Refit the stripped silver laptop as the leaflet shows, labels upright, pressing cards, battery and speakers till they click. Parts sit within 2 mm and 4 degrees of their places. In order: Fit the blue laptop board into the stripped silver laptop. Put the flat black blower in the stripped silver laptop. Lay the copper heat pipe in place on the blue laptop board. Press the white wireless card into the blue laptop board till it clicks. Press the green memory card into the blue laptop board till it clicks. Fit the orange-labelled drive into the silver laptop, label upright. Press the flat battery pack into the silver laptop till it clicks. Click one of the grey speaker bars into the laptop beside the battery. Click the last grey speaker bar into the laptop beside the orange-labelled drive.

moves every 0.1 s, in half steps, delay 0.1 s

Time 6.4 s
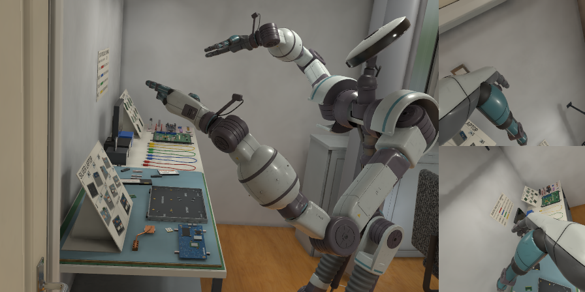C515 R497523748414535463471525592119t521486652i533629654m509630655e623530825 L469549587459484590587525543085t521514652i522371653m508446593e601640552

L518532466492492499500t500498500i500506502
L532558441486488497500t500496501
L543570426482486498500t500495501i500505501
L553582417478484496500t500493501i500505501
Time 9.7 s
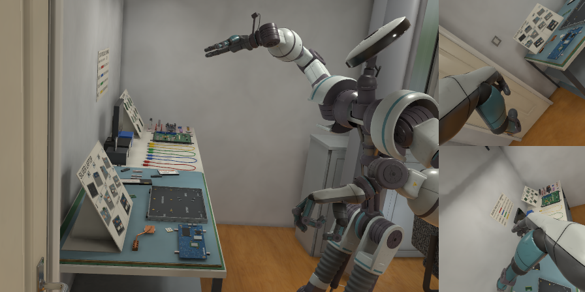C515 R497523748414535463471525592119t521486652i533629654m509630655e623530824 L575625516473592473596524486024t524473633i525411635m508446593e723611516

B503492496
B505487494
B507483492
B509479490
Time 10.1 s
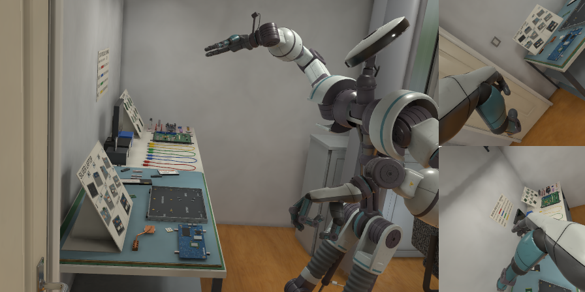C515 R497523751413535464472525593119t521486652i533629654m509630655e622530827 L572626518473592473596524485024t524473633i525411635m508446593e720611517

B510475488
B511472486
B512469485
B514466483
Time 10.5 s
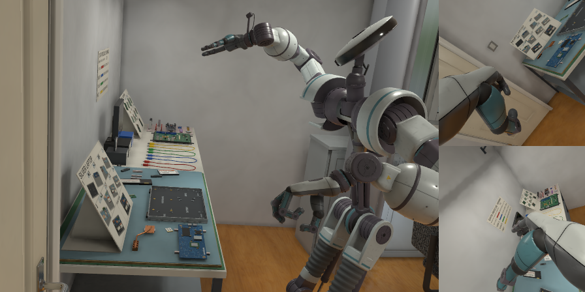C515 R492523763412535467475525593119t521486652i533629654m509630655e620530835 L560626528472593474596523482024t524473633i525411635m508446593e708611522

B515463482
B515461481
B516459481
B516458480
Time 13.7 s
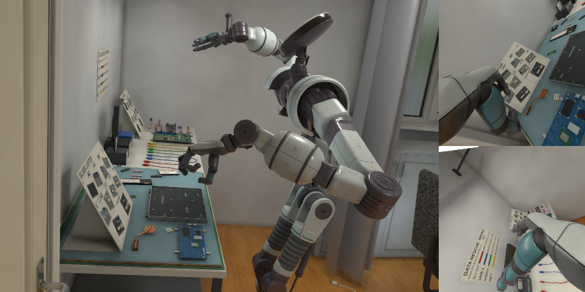C515 R473524849407535486495526596119t521486652i533629654m509630655e614530891 L489625605467592481589523462024t524473633i525411635m508446593e633611567

R493518478486494497500e498496499
R490522473482492496500e496496501
R490528469480492497500e496500501
R490528462476490496500e496500501
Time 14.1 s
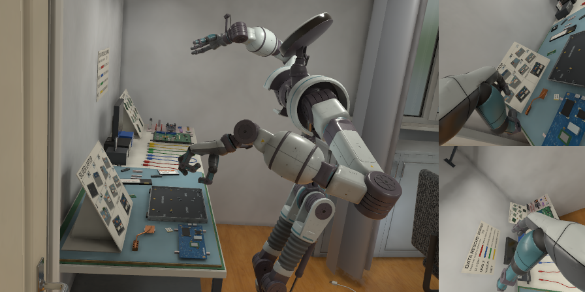C515 R472527845409535479492535593119t521486652i533629654m509630655e613530891 L490626605467593481589523462024t524473633i525411635m508446593e633611567

R490534456470488494500e493502502
R492532452466488494500e493502502
R494534447462488493500e493502502
R494536440458488491500e491502501
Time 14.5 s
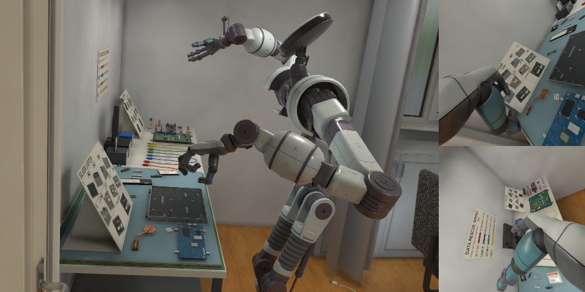C515 R470533836411532466487552584119t521486652i533629654m509630655e612531892 L489625605467592480589524462024t524473633i525411635m508446593e633611567

R495534437455488490500e491502501
R496530433451490489500e490500503
R500528430447490487500e489502502
R501526426443492486500e488502504
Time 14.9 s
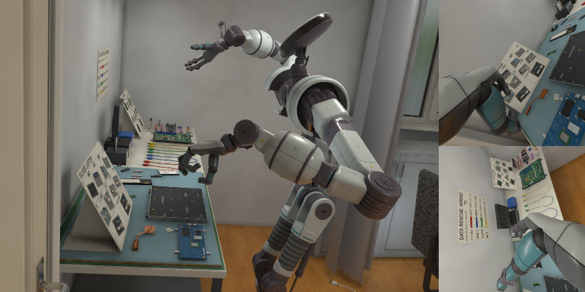C515 R469540823416525452486576563119t521486652i533629654m509630655e610531892 L489625605467592480589523462024t524473633i525411635m508446593e633611567

R503520427440494485500e488504504
R505512427434496483500e489504502
R505508427431498479500e488504504
R504500429429500479500e486506503
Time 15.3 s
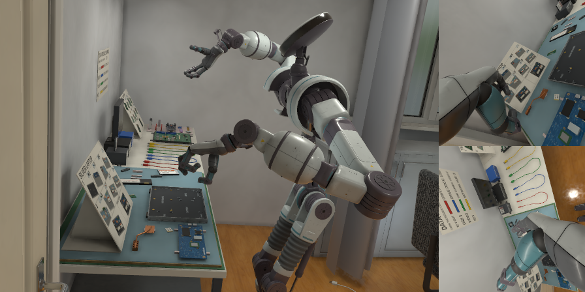C515 R470543807419510442493596526119t521486652i533629654m509630655e607531893 L489625605467592480589523462024t524473633i525411635m508446593e633611567

R502494435428502476500e483506505
R499490442425506473500e483508505
R495482449422508470500e483508505
R492480457420512467500e482510504
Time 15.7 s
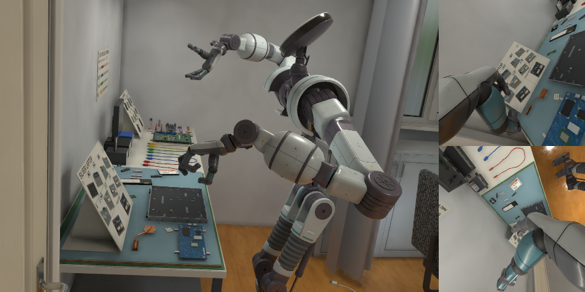C515 R470542794417494444509597477119t521486652i533629654m509630655e604531893 L489625605467592480589524462024t524473633i525411635m508446593e633611567

R487478466419514465500e482512504
R481478476420516463500e481512506
R474482489419520460500e479514505
R469482497419524458500e481514506
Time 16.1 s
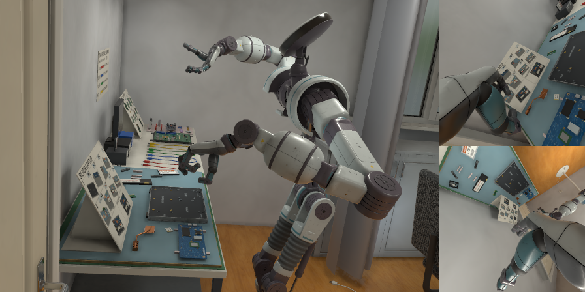C515 R467537788410488459524565428119t521486652i533629654m509630655e601532894 L489625605467593481589523462024t524473633i525411635m508446593e633611567

R462486505419526458500e477512505
R454486511423530466500e470510502
R448482515436534477500
R452482517453536489500
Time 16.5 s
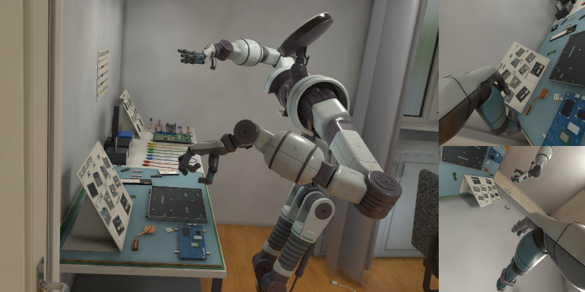C515 R460534789402498481518511402119t521486652i533629654m509630655e597533894 L489625605467592480589523462024t524473633i525411635m508446593e633611567

R458478517467536499500
R462486518471536503500
R460500516475534499500e447518506
R460522511473528492500e434536506
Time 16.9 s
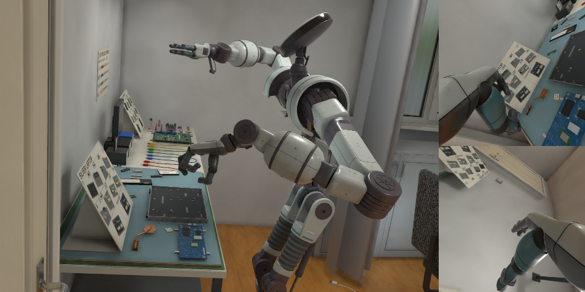C515 R450531794400502506494483402119t521486652i533629654m509630655e589532894 L489625605467592480589523462024t524473633i525411635m508446593e633611567

R456544503474520484500e427554508
R456560497473514480500e425570507
R460572494475510476500e428580504
R466578494477510475500e435586502
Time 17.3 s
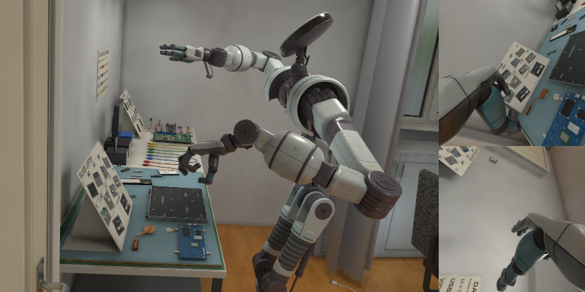C515 R442539795403514520476467409119t521486652i533629654m509630655e576541895 L489625605467593480589523462024t524473633i525411635m508446593e633611567

R473580497478508473500e449588501
R478584501478508473500e455588496
R482588502479508471500e463590495
R489592502481510470500e469590493
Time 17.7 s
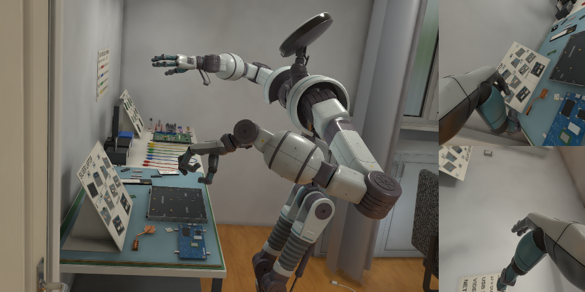C515 R436556795409535522464459416119t521486652i533629654m509630655e565558896 L489625605467592480589524462024t524473633i525411635m508446593e633611567

R494598504482508468500e478592490
R498592506482508468500e486590491
R504588508484506469500e490584486
R508586507486506469500e498582489
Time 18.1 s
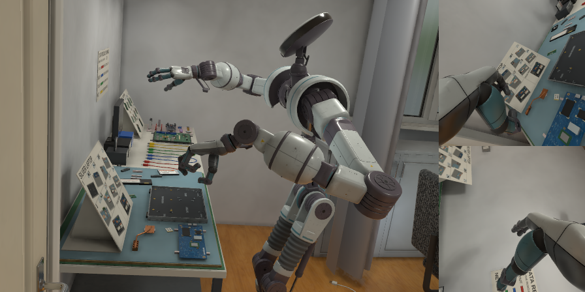C515 R435575795419555521451457424119t521486652i533629654m509630655e560576894 L489625605467592481589524462024t524473633i525411635m508446593e633611567

R513584505487506472500e504576489
R518578504487506472500e507570487
R520576505486504474500e510568484
R520570505488502474500e514562486
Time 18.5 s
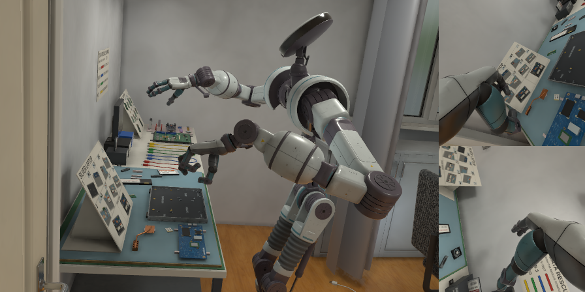C515 R438593796433572517440461430119t521486652i533629654m509630655e560592891 L489625605467592481589524462024t524473633i525411635m508446593e633611567

R521566506490502475500e514556486
R522558504491502478500e514548486
R522558504492502480500e515546486
R522548504493502483500e517540489
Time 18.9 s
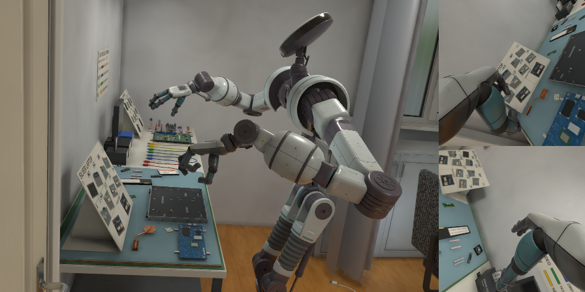C515 R443607797446583512433466434119t521486652i533629654m509630655e563604888 L489625605467593481589523462024t524473633i525411635m508446593e633611567

R522544504493502483500e516534491
R518534502495500485500e513530492
R516530502494500487500e512524491
R512524502495500490500e511520493
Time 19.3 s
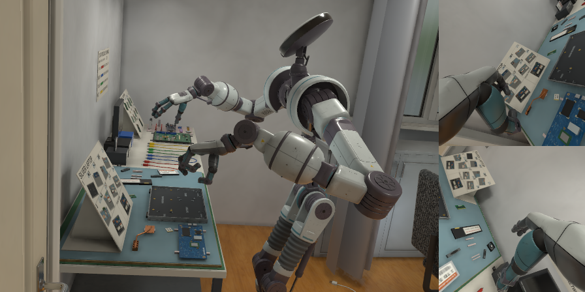C515 R447616798456589508429470436119t521486652i533629654m509630655e567611886 L489625605467592481589524462024t524473633i525411635m508446593e633611567

R510518501496500492500e510514497
R508514501
R504510499499500497500
hold
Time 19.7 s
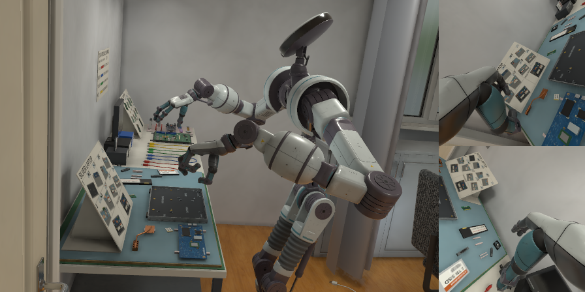C515 R450620798461592505428473437119t521486652i533629654m509630655e569614885 L489626605468593481589523462024t524473633i525411635m508446593e633611567

R500500500
hold
hold
L503512499501498498500
L507526498503496499500
